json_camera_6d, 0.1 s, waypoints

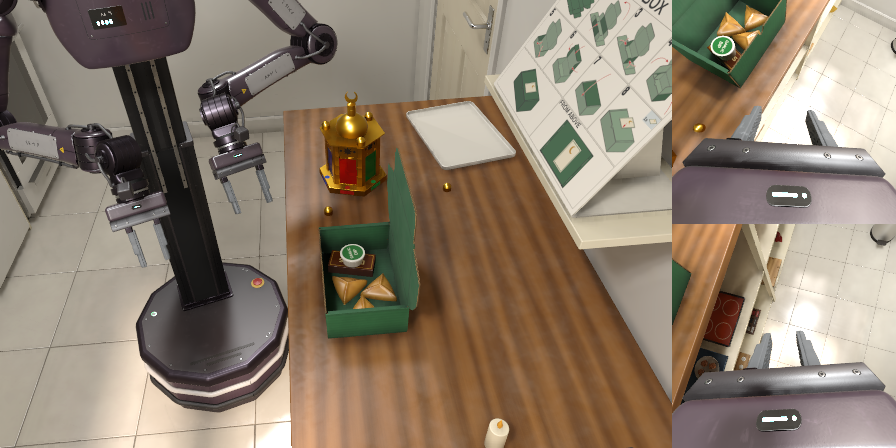R -359 65 1123, 26 94 20, -91 31 -29, 35. L -183 -47 1249, 32 94 14, -87 35 -34, 64. Base. Camera 1796, -4 -74 -67
{"right": {"position": [-0.359, 0.065, 1.123], "rotation": [0.331, 0.102, -0.938, -0.906, 0.311, -0.286], "gripper": 0.035}, "left": {"position": [-0.183, -0.047, 1.249], "rotation": [0.370, 0.009, -0.929, -0.870, 0.353, -0.343], "gripper": 0.064}, "base": [0.000, 0.000, 0.000]}

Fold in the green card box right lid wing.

{"right": {"position": [-0.359, 0.065, 1.123], "rotation": [0.330, 0.102, -0.938, -0.906, 0.312, -0.285], "gripper": 0.035}, "left": {"position": [-0.183, -0.047, 1.248], "rotation": [0.370, 0.009, -0.929, -0.871, 0.351, -0.343], "gripper": 0.064}, "base": [0.029, -0.037, 0.093]}
